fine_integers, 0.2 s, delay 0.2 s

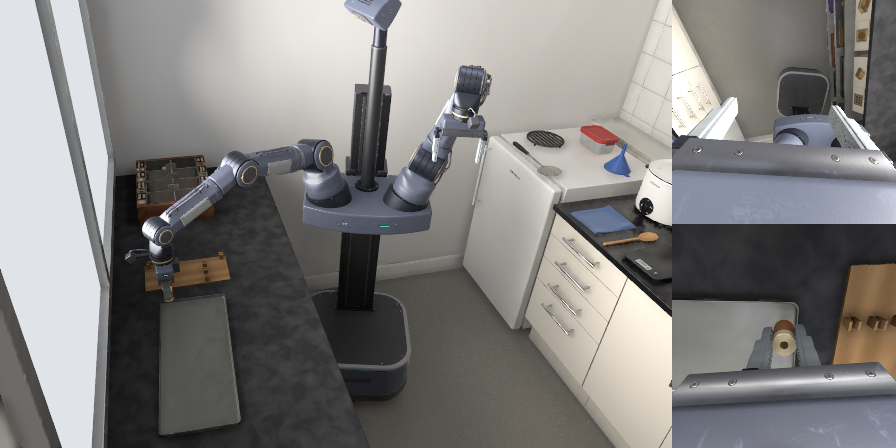R 534 -619 65, 0 0 -100, -94 -35 0, 25. L 428 208 516, 0 0 -100, 0 -100 0, 110. Base. Camera 1884 -136 1248, -83 1 -56, -2 100 5
53391,-61883,6514,25839,-17835,-2,2527,42829,20840,51648,-31406,0,34,11000,0,0,0

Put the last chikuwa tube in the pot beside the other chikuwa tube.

47402,-63991,10815,25761,-17948,-24,2491,42818,20863,51650,-31412,1,32,11000,6,10,-1
